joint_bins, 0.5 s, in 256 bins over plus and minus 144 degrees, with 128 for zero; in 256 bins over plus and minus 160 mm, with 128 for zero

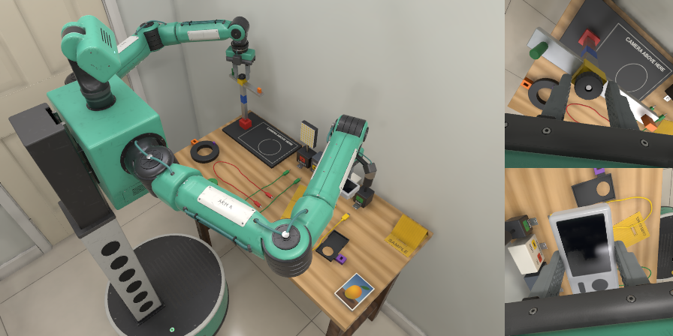R joints 102 80 -94 103 -86 96 -68, 510 -512 307, 0 0 -100, -100 -3 0, 57. L joints 89 31 -81 85 88 -98 82, 663 161 293, 0 1 -100, 49 -87 -1, 41. Torso joints 656. Base. Camera -130 -926 1158, 41 55 -73, 77 -64 -4

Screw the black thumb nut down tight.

129 128 127 128 128 128 128 110 128 128 128 128 128 128 184 94 127 128 128 128
